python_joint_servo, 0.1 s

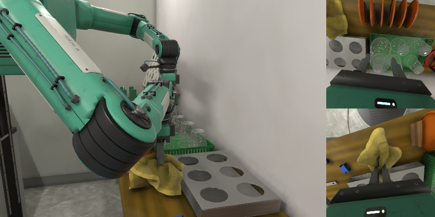R joints 43 31 -77 113 48 -92 75, 417 -78 113, 1 1 -100, -3 100 1, 9. L joints 85 45 -106 119 76 -74 79, 473 181 231, 1 -1 -100, -4 100 -1, 59. Torso joints 817. Base. Camera 347 -817 452, 11 97 -23, 99 -11 0
right.servo_j([0.742, 0.537, -1.351, 1.975, 0.830, -1.603, 1.305])
right.gripper.move(0.009)
left.servo_j([1.477, 0.794, -1.852, 2.082, 1.325, -1.295, 1.370])
left.gripper.move(0.059)
torso.move(0.817)
base.move(0.000, 0.000, 0.000)

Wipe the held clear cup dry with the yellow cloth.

right.servo_j([0.756, 0.536, -1.337, 1.997, 0.851, -1.634, 1.315])
right.gripper.move(0.005)
left.gripper.move(0.057)
